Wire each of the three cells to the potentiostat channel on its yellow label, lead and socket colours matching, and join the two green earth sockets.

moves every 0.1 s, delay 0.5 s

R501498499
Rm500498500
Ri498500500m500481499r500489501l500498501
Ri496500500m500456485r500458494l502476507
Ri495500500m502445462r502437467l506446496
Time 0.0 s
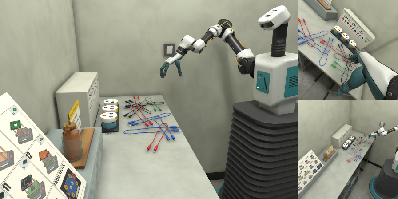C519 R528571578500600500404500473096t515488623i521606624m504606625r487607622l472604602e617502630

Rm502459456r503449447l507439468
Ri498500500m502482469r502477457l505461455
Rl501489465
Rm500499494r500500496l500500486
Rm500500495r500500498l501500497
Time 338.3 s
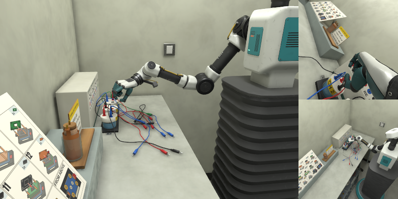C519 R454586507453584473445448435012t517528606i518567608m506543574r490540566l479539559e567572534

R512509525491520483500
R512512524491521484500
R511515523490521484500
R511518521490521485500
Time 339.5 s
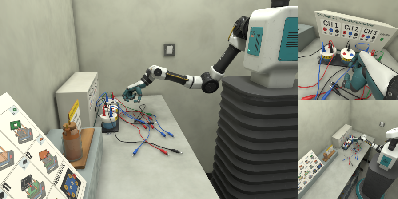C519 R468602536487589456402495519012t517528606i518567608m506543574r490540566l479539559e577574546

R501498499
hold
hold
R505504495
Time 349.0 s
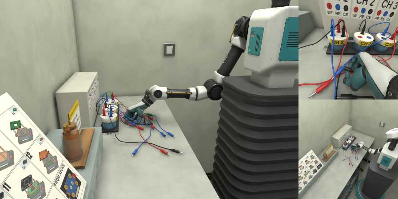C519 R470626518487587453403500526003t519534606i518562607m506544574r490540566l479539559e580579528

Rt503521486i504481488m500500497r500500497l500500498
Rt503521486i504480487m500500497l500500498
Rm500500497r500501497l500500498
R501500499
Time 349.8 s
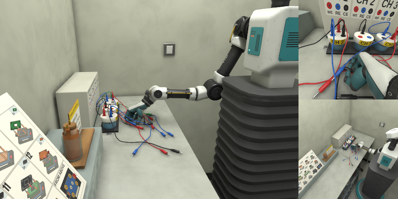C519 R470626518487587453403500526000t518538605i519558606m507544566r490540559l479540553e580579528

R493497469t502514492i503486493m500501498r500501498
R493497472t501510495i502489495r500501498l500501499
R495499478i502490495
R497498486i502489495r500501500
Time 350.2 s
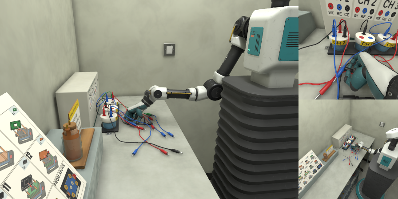C519 R469626516487587453403500526000t518538605i519558606m507544564r490541557l478541551e579578526

R499498493
hold
hold
Ri502488493m500499501l500499501
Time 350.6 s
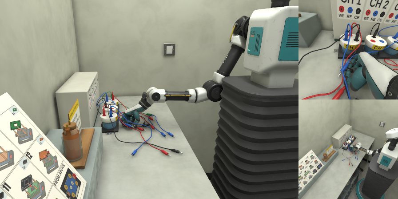C519 R466625504487587453403500526000t518538605i518558607m507546562r490542555l478542550e576577517

hold
hold
hold
R501492499
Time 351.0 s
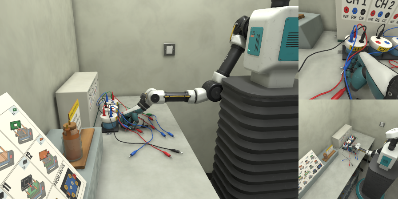C519 R465625500487587453404500526000t518538606i518558608m507546561r490543555l478543550e575576514

R501484499
R501471500497499500500
R501462503494498501500
R501459510492496503500t502512493i503487493l501500500
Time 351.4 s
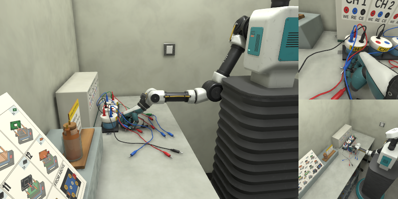C519 R465625500487587453403500526000t518538606i518558608m507545562r490543555l478542551e575576514

R502462517493493506500
R502463523505493510500t502514492i503485491
R502462527518495514500t502517490i504483490
R503462531525497515500t503519488i504481488
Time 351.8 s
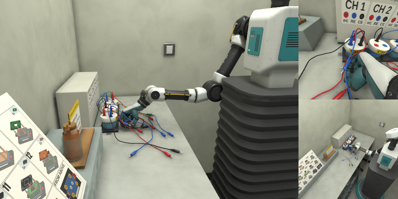C519 R465617500487586451403501526000t518538606i518558608m507545562r490543555l478542551e575577516

R503462537526497513500t503521486i504480486
R502461544525496511500t503523484i505478484
R502464547522496509500
R502465548521496508500
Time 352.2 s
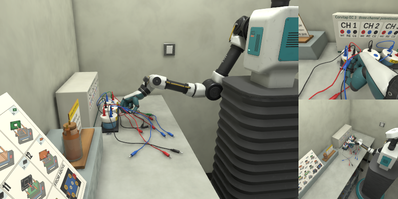C519 R465602509482585450402490517000t518538606i519558608m507545562r490543555l478542551e577578524

R503465548521496507500t504521486i505479486
R503465547522496505500t503517489i504483489m500501499r499501499l500500499
R503465546522496504500t502513492i503487492l500501499
R502462544522496504500t501510494i502489494
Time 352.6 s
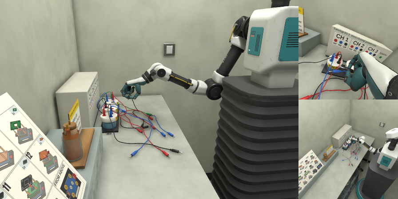C519 R465587526468593481405468505000t517538605i519558608m507545562r490543555l478542551e578577533

R502461543522496503500
R502459541523497502500m500500501r500500501l500499501
R502455540523497502500
R502451535522496503500
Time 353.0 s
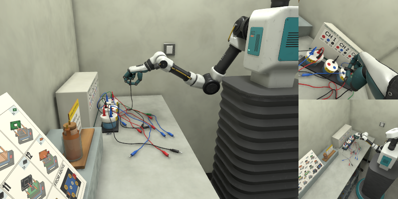C519 R466573548460591508409461488000t518538605i518558608m507545562r490543555l478542550e578573550

R502448531522496503500
R502447526521496503500
R502444523520496503500
R502444520519496503500
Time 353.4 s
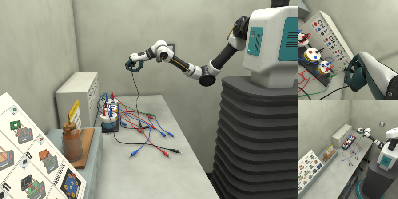C519 R466559565456584531411463473000t517537605i518558608m507546562r490544555l478543550e577566562

R502443520518497503500
R502446518516498504500
R502451516513498504500
R501457513511498504500t502513493i503488493l501500500
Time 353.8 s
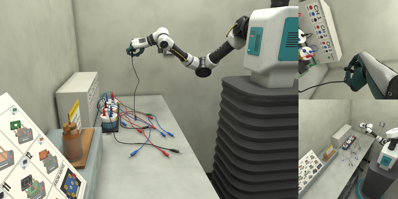C519 R466538580450569552414471457000t517537605i518558608m507546562r490544556l477542551e574556574

R501461512509499504500t501511494i502489494
R501465511507499504500
R501469509506499503500t503511494
R502476506505499502500
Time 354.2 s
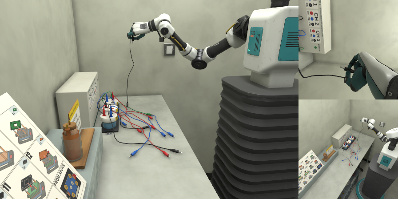C519 R467512590444550566418480446000t517537605i518558608m507546562r490544556l477542551e570543581

R502483503503499502500
R501490501
hold
hold
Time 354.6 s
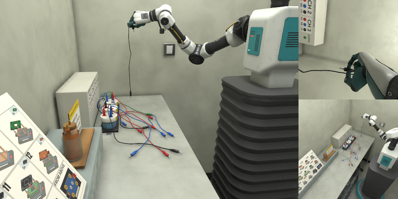C519 R467498595441540570420483443000t516537605i519558608m507546562r490544556l478542551e567538583

hold
hold
hold
hold
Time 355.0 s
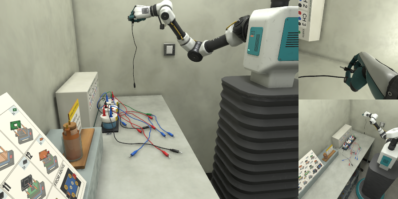C519 R467491598439535571421484441000t518537605i518558608m507546562r490544556l478542551e566535584

hold
hold
hold
hold
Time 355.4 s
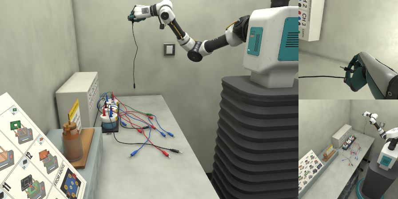C519 R467491598439535571421484441000t518537605i518558608m507546562r490544556l478542551e566535584

hold
R501498498
hold
hold
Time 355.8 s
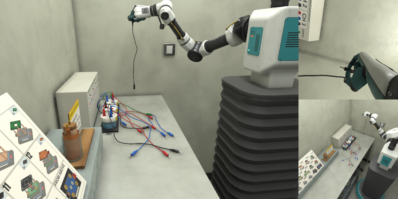C519 R467491598439535571421483441000t518537605i518558608m507546562r490544556l478542551e566535584

hold
hold
hold
hold
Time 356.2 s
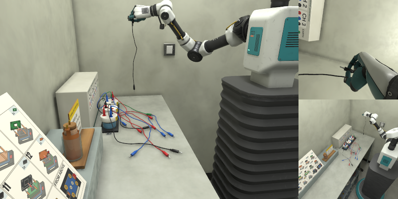C519 R467491598439535571421483441000t518537605i518558608m507546562r490544556l478542551e566535584

hold
hold
hold
hold
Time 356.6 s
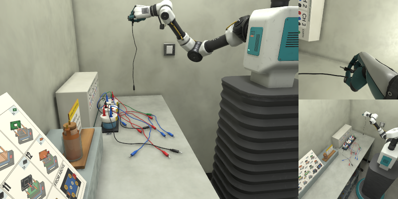C519 R467491598439535571421484441000t518537605i518558608m507546562r490544556l478542551e566535584

hold
hold
hold
hold
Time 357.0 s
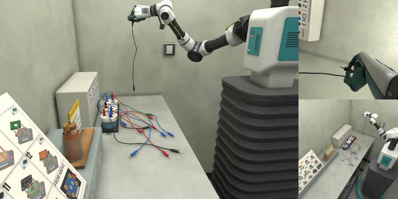C519 R467491598439535571421484441000t518537605i518558608m507546562r490544556l478542551e566535584

hold
hold
hold
hold
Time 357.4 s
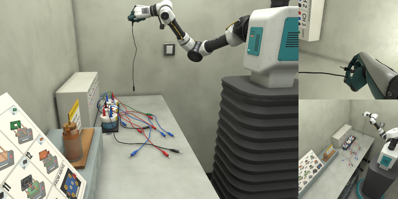C519 R467491598439535571421484441000t518537605i518558608m507546562r490544556l478542551e566535584

hold
hold
hold
hold
